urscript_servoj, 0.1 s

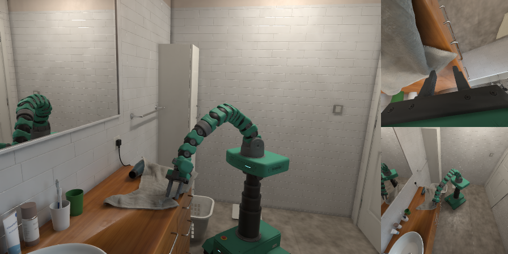R joints 23 19 -26 14 62 10 -48, 789 188 230, 51 32 -79, -53 85 0, 40. Torso joints 271. Camera 1345 1153 799, -55 -81 -20, -83 55 3
servoj([0.4032, 0.3267, -0.4549, 0.2457, 1.0878, 0.1682, -0.8410])
rq_move(162)
set_torso([0.271])

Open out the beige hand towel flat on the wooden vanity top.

servoj([0.4022, 0.3357, -0.4460, 0.2398, 1.0539, 0.1746, -0.8473])
